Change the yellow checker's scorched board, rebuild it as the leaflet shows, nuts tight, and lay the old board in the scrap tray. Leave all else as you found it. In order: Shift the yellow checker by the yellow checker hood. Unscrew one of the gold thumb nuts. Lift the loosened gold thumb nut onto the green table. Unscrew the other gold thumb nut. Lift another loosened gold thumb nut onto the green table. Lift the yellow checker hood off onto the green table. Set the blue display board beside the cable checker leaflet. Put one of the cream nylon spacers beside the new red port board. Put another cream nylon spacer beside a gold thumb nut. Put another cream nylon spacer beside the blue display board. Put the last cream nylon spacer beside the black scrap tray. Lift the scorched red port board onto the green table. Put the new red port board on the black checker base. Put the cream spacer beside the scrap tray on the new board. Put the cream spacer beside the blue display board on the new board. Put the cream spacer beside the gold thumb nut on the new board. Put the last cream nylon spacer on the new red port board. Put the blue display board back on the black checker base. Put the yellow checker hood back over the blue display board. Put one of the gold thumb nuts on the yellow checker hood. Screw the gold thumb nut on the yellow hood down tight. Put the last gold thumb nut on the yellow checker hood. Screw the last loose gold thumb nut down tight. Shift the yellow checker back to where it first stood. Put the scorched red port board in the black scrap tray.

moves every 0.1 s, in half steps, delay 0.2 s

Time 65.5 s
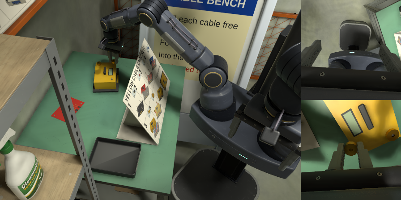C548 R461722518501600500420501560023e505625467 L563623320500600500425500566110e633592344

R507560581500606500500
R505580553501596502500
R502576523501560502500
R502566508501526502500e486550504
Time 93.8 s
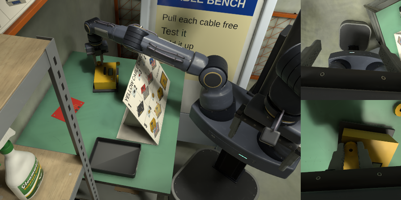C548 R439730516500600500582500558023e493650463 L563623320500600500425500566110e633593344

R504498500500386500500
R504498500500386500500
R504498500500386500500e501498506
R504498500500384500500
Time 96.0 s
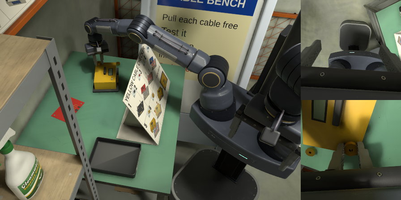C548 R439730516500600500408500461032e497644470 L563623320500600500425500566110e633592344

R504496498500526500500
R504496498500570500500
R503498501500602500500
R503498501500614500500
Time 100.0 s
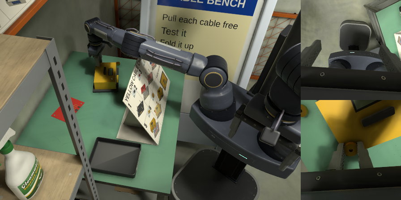C548 R439730516500600500499500400023e490655459 L564623320500600500425500566110e633593344

R502498499500382500500
R502498499500386500500
R502498499500384500500e501498506
R502498499498384501500
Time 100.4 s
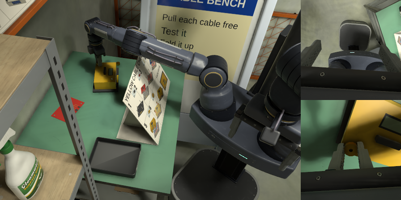C548 R439730516500600500574500433023e491652461 L564623320500600500425500566110e633593344

R504498498498384501500
R504498498499384498500
R504498498499384498500
R504498498500384500500e501496506
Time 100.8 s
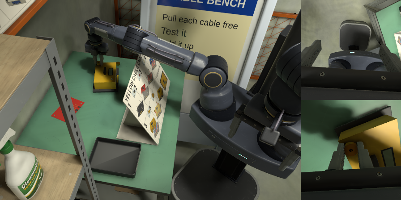C548 R439730516500600500600500499023e492651462 L563623320500600500425500566110e633593344

R504498498499382498500
R504498498499382498500
R504498500499386498500
R504498500499384498500
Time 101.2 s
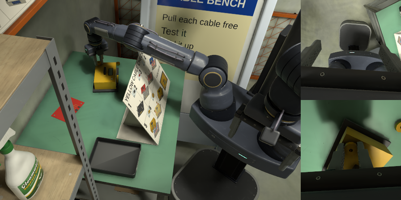C548 R439730516500600500568500574023e493649463 L564623320500600500425500566110e633592344

R504498500500386500500e503496505
R504498500500384500500
R504498500499382498500
R504498500499384498500
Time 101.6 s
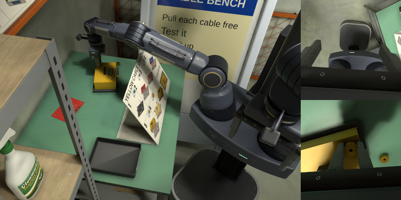C548 R439730516500600500491500600023e494648465 L564623320500600500425500566110e633592344

R504496500500384500500
R504496500500384500500
R504496500500386500500e503496507
R504494503500384500500
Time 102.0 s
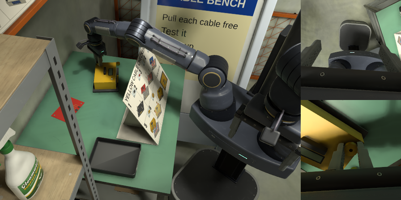C548 R439730516500600500420500560023e495646467 L563623320500600500425500566110e633592344

R504494503500386500500
R503494501500384500500
R503496501500410500500
R503496501500452500500
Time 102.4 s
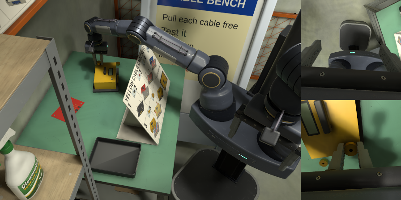C548 R439729516500600500402500481023e497644469 L564623320500600500425500566110e633593344

hold
hold
R503486501
R503472501
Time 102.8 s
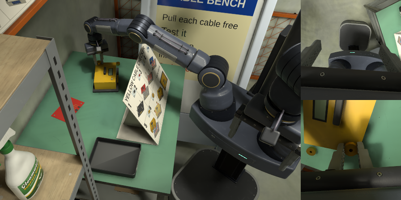C548 R439729516500600500408500461023e497644470 L563623320500600500425500566110e633593344

R503458501
R501456493500506500500
R489468468500542500500e493488472
R475484439500580500500e486494451
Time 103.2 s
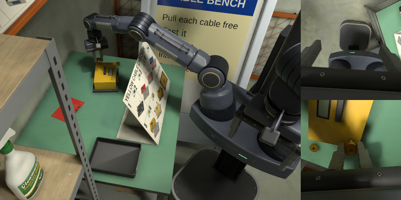C548 R439721515500600500406500466023e498641470 L564623320500600500425500566110e633593344

R468506418500598500500e482502444
R468518413500604500500e480510443
R469526415500604500500
R467530416500606500500
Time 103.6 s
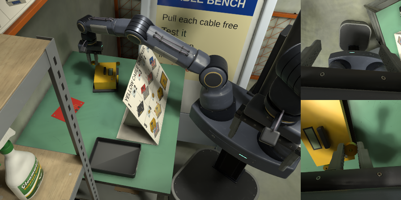C548 R431723499500600500406500535023e495640459 L563623320500600500425500566110e633592344

R468540424501604502500
R472552431501604502500
R481570447500604500500
R490580465498598501500
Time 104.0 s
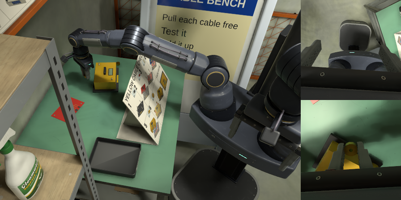C548 R425731485500600501447500585023e490647449 L564623320500600500425500566110e633592344

R498568486498564501500
R501544497
R503524501501504502500
R502512499501502502515
